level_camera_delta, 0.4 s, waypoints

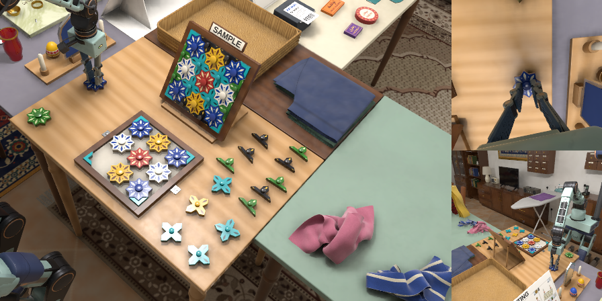R -322 1105 1096, 0 100 1, -87 -1 50, 21. Base. Camera 1142, 8 80 60, 100 -9 0

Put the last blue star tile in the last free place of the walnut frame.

R502480496500500500492 B500500500
